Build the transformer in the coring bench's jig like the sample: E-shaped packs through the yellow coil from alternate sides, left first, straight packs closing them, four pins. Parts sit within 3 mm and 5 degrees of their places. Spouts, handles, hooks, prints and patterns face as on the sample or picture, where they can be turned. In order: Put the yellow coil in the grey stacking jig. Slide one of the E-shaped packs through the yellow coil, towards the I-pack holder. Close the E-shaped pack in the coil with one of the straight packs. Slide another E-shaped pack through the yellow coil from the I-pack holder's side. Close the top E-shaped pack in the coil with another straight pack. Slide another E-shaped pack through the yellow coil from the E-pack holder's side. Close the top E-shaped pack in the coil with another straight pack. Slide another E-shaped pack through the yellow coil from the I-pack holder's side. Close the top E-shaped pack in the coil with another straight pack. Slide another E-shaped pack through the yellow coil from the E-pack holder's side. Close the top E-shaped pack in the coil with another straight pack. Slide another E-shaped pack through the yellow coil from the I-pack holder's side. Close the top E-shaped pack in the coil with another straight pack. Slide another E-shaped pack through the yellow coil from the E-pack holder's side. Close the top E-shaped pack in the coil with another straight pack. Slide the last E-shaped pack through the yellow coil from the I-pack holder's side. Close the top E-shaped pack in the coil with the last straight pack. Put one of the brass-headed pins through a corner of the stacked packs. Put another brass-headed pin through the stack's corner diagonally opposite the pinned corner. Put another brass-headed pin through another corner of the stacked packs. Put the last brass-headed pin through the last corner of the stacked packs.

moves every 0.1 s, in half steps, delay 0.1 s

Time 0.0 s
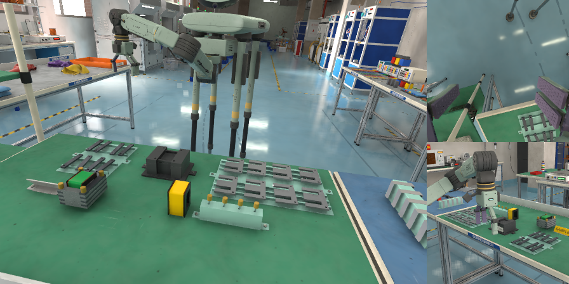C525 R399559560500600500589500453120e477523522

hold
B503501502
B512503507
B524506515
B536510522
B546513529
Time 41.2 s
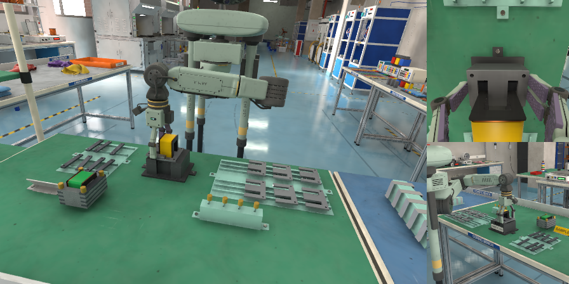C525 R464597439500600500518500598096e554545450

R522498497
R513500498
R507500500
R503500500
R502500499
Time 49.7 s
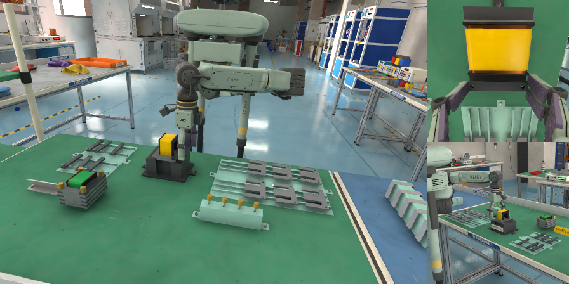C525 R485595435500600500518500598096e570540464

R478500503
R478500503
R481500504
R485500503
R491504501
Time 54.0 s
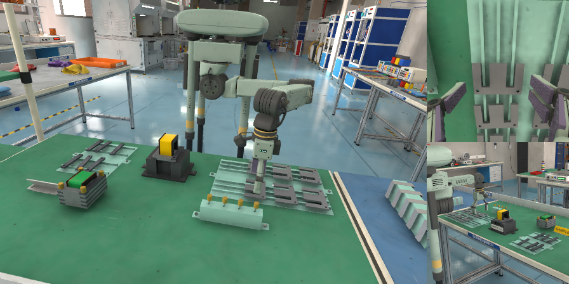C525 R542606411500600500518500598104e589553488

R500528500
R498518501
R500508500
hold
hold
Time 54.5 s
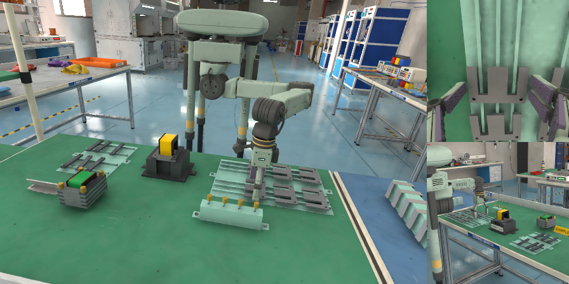C525 R542611411500600500518500598104e589555488

hold
R500500500500500500482
hold
hold
hold
hold
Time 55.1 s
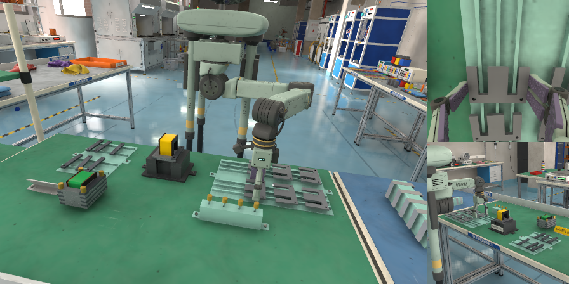C525 R542611411500600500518500598096e589555488

hold
hold
hold
hold
hold
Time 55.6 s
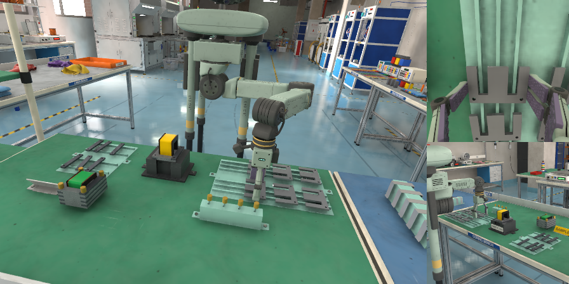C525 R542611411500600500518500598096e589555488

R500488500
R498476501
R489458505
R473446514e495482493
R448450527e494480492
R426462538
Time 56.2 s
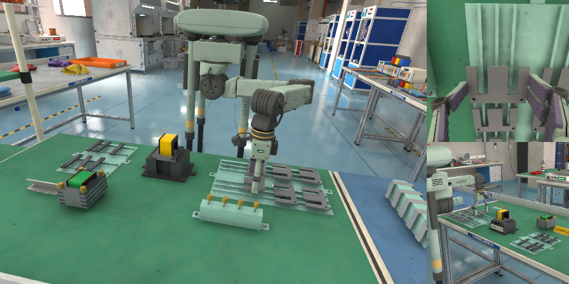C525 R539602413500600500518500598096e589551487

R414470544
R409470548
R407470549
R410472547
R407478545
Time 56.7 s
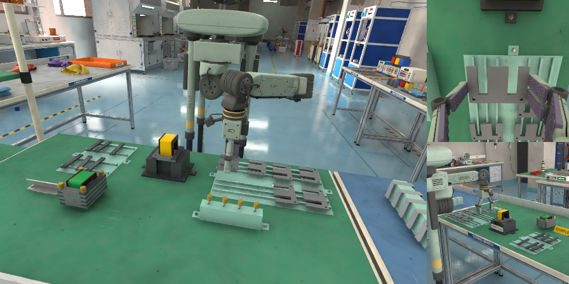C525 R516595425500600500518500598096e584544481

R407484542
R411496534
R420506525
R440510516
R463508507
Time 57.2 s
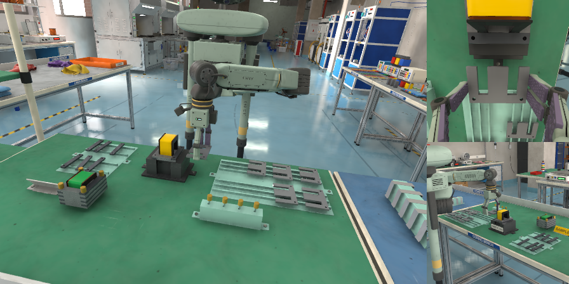C525 R492593434500600500518500598096e575540469

R482504503
R493502500
hold
hold
R500498500
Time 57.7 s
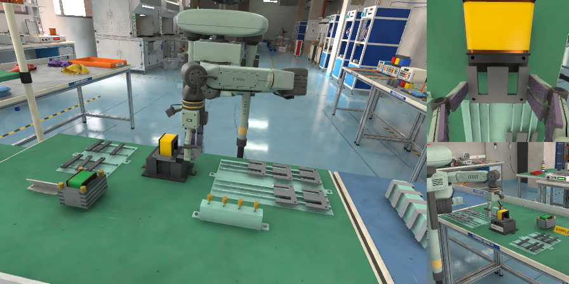C525 R490594434500600500518500598096e574540468

hold
R498498501
R492500503
R483502504
R475504503
R469502505
R463500507
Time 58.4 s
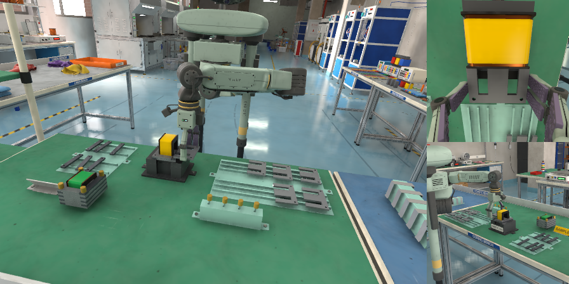C525 R485595435500600500518500598096e571540464

R457500509
R456500507
R460498506
R472498505
R479500505
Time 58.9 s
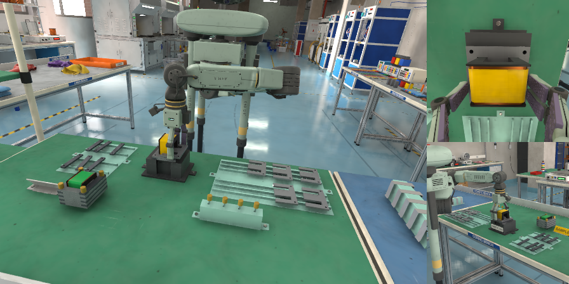C525 R475595437500600500518500598096e563538458

R487500502
R493500500
hold
R498500501
hold
hold
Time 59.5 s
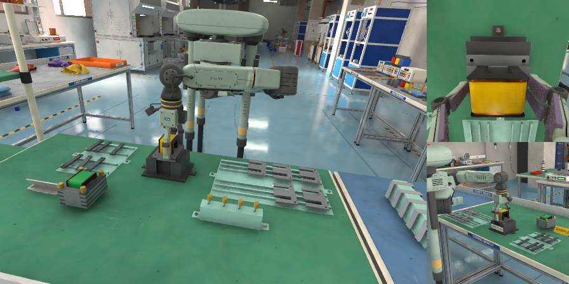C525 R473595438500600500518500598096e562538457

hold
R500500500500500500510
R500500500500500500508
hold
hold
hold
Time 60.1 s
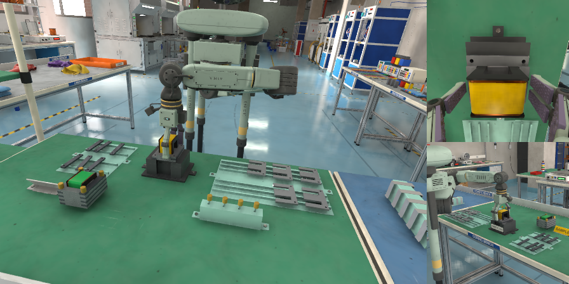C525 R473595438500600500518500598104e561538457

hold
R500488500
R494476502
R472474505
R445480509
R418492512
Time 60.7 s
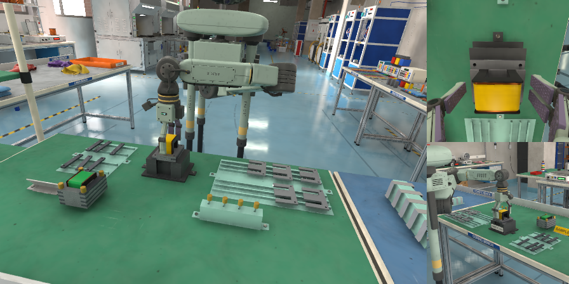C525 R468591439500600500518500598104e557535454

R397500514
R386506512
R385510504
R385518494
R388524484
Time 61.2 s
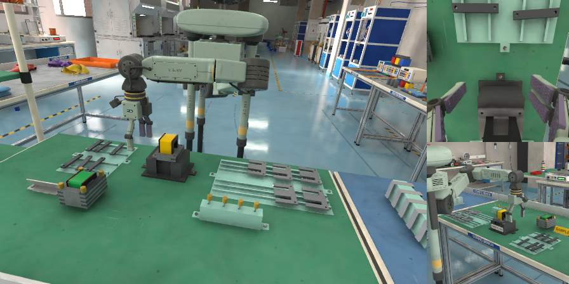C525 R439593440501600500518500598104e529532442

R387526480
R390528480
R401532482
R414536486
R441534490
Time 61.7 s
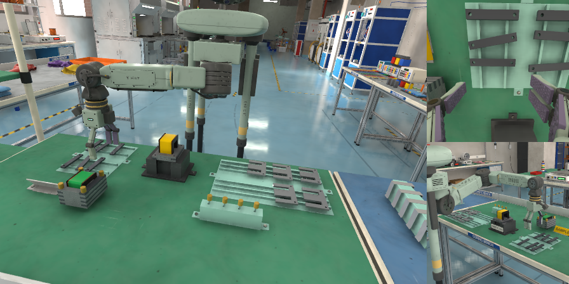C525 R412600436501600501518499598104e502537439

R469530495
R488518497
R496508498
hold
R500502500
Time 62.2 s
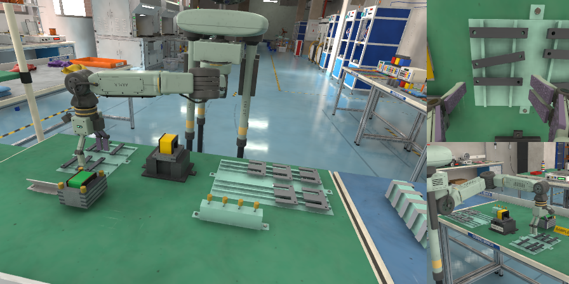C525 R408605436500600500518500598104e498540438

hold
hold
R500512500
R501526502
R501532502
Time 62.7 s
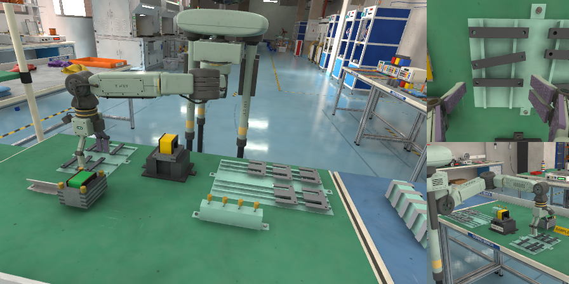C525 R408607436500600500518500598104e498541438

R500528500500502500500
R500518500
R500508500500500500500
R500502500
hold
